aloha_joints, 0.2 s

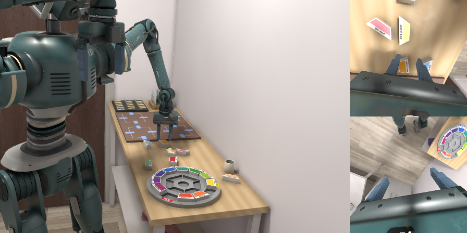R joints 137 33 -97 106 -47 98 -107, 336 -105 503, 0 0 -100, 0 100 0, 110. L joints 35 115 -104 111 -87 23 -59, 93 554 65, 0 -1 -100, -76 -65 1, 42. Torso joints 487. Base. Camera 940 -722 683, -50 81 -32, 83 55 7
[0.619, 1.999, -1.814, 1.931, -1.512, 0.396, -1.033, 0.39, 2.394, 0.583, -1.701, 1.848, -0.822, 1.704, -1.870, 1.00, 0.487, 0.000, 0.000, 0.000]

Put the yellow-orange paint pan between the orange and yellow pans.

[0.687, 1.997, -1.912, 1.811, -1.272, 0.387, -1.080, 0.39, 2.395, 0.583, -1.701, 1.846, -0.822, 1.705, -1.871, 1.00, 0.486, 0.000, 0.000, 0.000]
